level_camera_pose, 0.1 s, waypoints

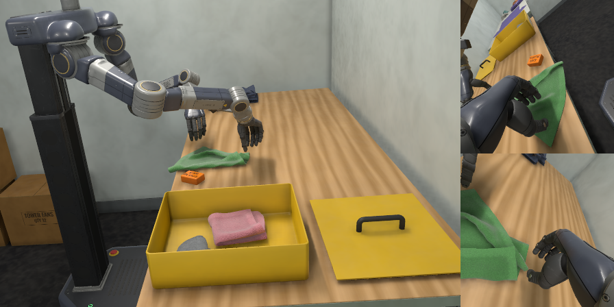R 18 570 1470, 0 100 0, 32 0 95, 32, tips 15 23 124, 21 70 125, 4 70 125, -13 70 122, -28 73 109. L -194 557 1592, 0 100 -4, -14 4 99, 42, tips 15 -19 125, 21 -76 125, 4 -76 126, -12 -76 121, -28 -78 109. Base. Camera 639, -3 38 93, 100 8 0
R504642618500600500532500595032t500500500i500500500m500500500r500500500l500500500 L452639648500600496486504599042t500500500i500500500m500500500r500500500l500500500 B500500500

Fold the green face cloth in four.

R505643617500600500532500595033l500501500 L455641653500600497485503599042 B499500500
